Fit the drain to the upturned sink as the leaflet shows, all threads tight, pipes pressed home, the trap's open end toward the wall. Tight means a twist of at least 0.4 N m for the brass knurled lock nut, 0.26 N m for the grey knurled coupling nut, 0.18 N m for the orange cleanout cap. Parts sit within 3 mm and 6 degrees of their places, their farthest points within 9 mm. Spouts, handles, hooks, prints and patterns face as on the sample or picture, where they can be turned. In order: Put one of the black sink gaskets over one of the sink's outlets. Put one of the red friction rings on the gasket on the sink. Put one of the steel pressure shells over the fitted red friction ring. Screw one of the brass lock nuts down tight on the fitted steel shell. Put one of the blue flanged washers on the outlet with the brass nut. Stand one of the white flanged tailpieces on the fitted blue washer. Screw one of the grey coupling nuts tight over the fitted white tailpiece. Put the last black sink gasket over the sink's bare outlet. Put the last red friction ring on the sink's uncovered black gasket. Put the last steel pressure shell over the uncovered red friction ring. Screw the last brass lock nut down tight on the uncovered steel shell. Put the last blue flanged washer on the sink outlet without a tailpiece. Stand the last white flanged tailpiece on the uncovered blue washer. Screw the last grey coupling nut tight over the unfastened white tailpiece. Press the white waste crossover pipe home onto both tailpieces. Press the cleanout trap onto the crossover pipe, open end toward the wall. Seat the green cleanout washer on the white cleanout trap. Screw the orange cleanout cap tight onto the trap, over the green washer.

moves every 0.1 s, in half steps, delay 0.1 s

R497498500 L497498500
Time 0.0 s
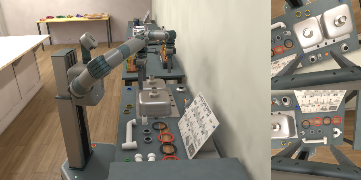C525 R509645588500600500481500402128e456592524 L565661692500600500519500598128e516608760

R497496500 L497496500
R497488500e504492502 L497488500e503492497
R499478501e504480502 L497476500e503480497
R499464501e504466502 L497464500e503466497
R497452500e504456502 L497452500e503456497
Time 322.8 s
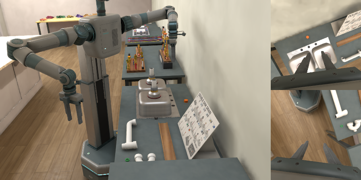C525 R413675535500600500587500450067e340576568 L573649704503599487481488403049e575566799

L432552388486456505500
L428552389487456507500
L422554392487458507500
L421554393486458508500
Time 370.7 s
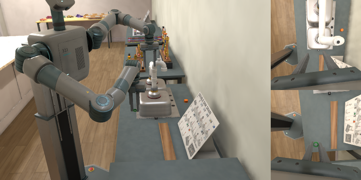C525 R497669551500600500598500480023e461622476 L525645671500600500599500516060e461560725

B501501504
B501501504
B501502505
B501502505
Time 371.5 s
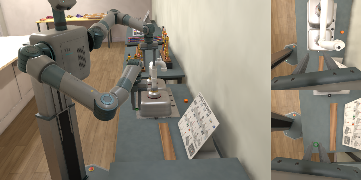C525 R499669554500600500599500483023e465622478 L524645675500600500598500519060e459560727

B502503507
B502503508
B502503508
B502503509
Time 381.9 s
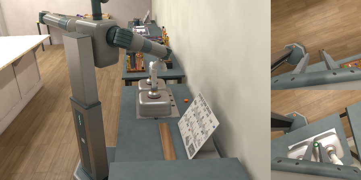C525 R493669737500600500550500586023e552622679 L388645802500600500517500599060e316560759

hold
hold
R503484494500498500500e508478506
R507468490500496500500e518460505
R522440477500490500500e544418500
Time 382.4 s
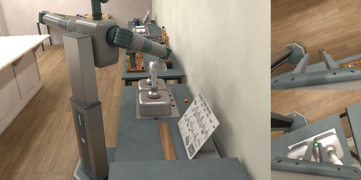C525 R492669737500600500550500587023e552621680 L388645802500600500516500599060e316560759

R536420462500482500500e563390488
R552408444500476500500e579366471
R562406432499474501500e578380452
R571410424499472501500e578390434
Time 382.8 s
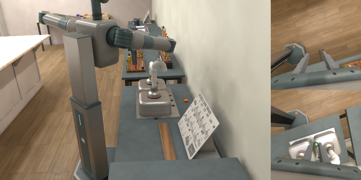C525 R497658732501600501542499591023e561606678 L388645802500600500516500599060e316560759

R576414420499472501500e576398420
R580420418499472501500e567410414
R581424417499472501500e561424406
R581430414500472500500e558418395
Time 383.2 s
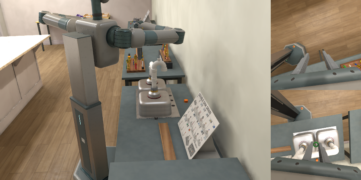C525 R510644720500600501528499596023e574588666 L388645802500600500516500599060e316560759

R583432413499470499500e553424389
R586438410499470499500e547436380
R587444409497470500500 Le504502504
R589452407500468500500
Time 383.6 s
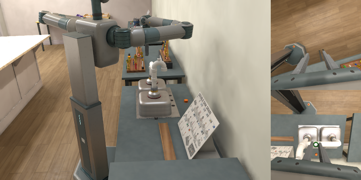C525 R523633707500600501511499599023e584576647 L388645802500600500516500599060e316560759

R589462407500466500500
R581488417500466500500
R567512431499470499500
R543530455499480499500
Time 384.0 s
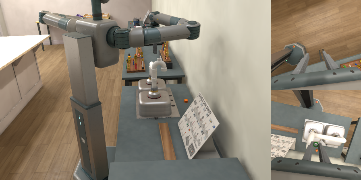C525 R538626692499600501492499600023e589573625 L388645802500600500516500599060e316560759

R521538475
R507528490
R500516494500498500500
hold
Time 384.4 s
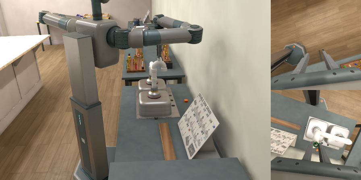C525 R544632687500600500483500599023e590578617 L388645802500600500516500599060e316560759

hold
hold
hold
hold
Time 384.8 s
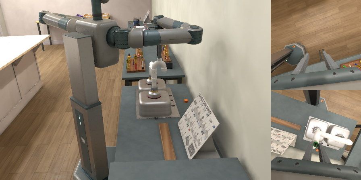C525 R543632686500600500483500599023e590578616 L388645802500600500516500599060e316560759

hold
hold
R500498497
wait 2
R500502494
R499506493
R499512493
R499512493
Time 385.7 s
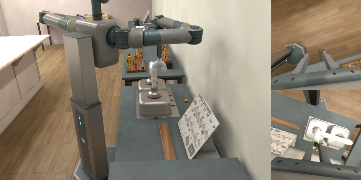C525 R544633686500600500483500599023e590578616 L388645802500600500516500599060e316560759

hold
R499504496
R500502497
hold
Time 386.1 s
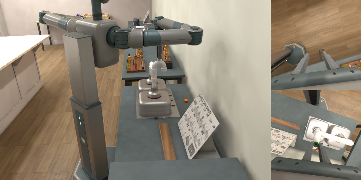C525 R543634686500600500483500599023e590579616 L388645802500600500516500599060e316560759

hold
hold
R500498497500500500512
hold
hold
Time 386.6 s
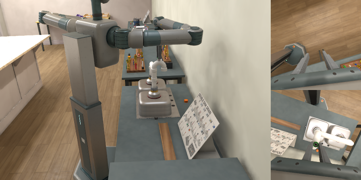C525 R543635686500600500483500599032e590579616 L388645802500600500516500599060e316560759

hold
R499490496
R500476497
R503464497500492500500
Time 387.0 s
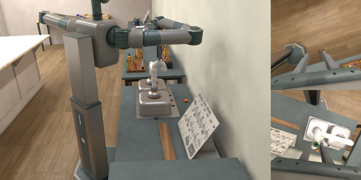C525 R544634686500600500483500599035e590579616 L388645802500600500516500599060e316560759

R508460500500480500500
R515466505500468500518
R521478505500458500500
R525488507500454500500
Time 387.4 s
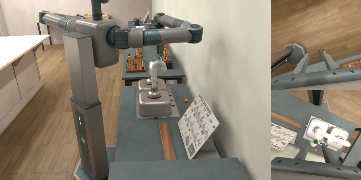C525 R545628687500600500471500596053e590576616 L388645802500600500516500599060e316560759

R527496508501452499500
R531502510501452499500
R532506511501452499500
R534510510500452500500
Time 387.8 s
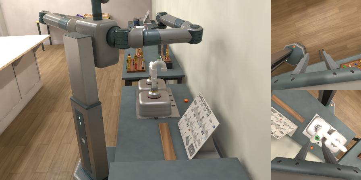C525 R550628689500600500446500584053e590577616 L388645802500600500516500599060e316560759

R534512510500452500500
R535516511500452500500
R536520513500452500500e500510500
R536522513501450499500
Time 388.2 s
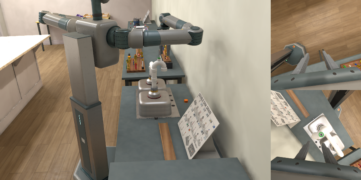C525 R555630691500600500425500567053e590579615 L388645802500600500516500599060e316560759

R536524513501450499500
R538524514501452499500
R539528513500452500500
R539532513500452500500
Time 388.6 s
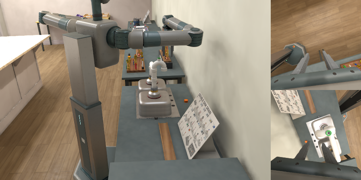C525 R562634694500600500410500543053e590581615 L388645802500600500516500599060e316560759

R539534513500452500500
R539536513501452499500
R540536514501452499500
R538538514501450499500
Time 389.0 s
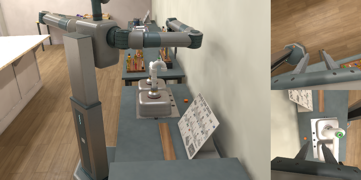C525 R568640696500600499401500517053e590584615 L388645802500600500516500599060e316560759

R540540514500450500500
R538542514500450500500
R540546514500452500500
R532540511501460499500
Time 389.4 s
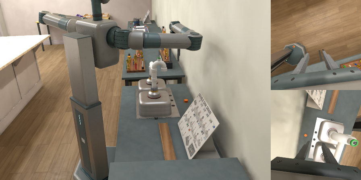C525 R575647699500600499401499488053e590588616 L388645802500600500516500599060e316560759

R521524505
hold
hold
hold
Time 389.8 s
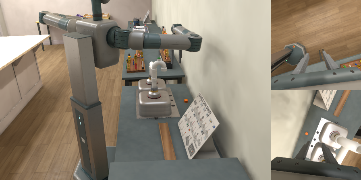C525 R578651701500600500403500474053e589590617 L388645802500600500516500599060e316560759

hold
R511516503501484501500
R525534510501468501500
R535550511500456500500e497514511
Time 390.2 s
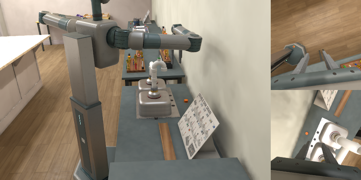C525 R579652701500600500404500470053e589590617 L388645802500600500516500599060e316560759

R539556513500452500500
R539558513500452500500
R539562513500452500500
R539564513501452499500
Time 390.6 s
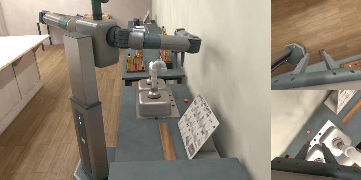C525 R585662704499600499416499446053e589593619 L388645802500600500516500599060e316560759

R538566514501450499500
R536570513501450499500
R536576513501452499500
R536580513501452499500
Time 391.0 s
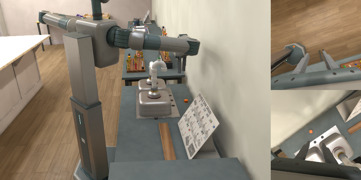C525 R592673706499600499434499425053e588598622 L388645802500600500516500599060e316560759

R533584513501452499500
R535588511501452499500
R532594511501452499500
R531604510501450499500
